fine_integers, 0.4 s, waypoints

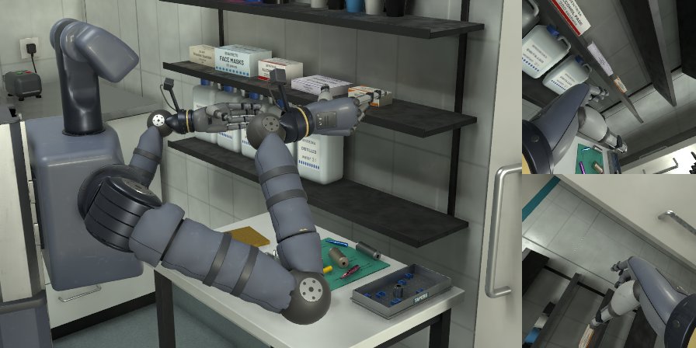R 566 -101 1251, 72 68 16, 69 -73 -2, 71, tips 15 -12 123, 16 105 124, 6 43 79, -10 39 71, -22 38 65. L 500 349 1108, 49 -86 9, -87 -50 0, 96, tips 15 12 123, 21 -106 124, 4 -106 125, -13 -107 122, -28 -104 102. Camera -145 -1388 1589, 35 88 -33, 93 -37 -2
56592,-10116,125081,-16176,-6261,-18842,7138,1511,-1219,12302,1567,10490,12404,592,4347,7901,-1021,3909,7120,-2178,3840,6533,49962,34911,110807,14943,-8687,16390,9600,1502,1195,12310,2112,-10563,12425,397,-10616,12531,-1257,-10691,12154,-2815,-10436,10223

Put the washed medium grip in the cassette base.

56790,-9353,123099,-17032,-7015,-17898,5499,1516,106,12409,1561,9286,12502,592,4347,7401,-1020,4008,6620,-2078,3940,5933,49965,34912,110805,14948,-8691,16391,9600,1502,1196,12310,2112,-10563,12425,397,-10616,12531,-1257,-10691,12154,-2815,-10436,10223
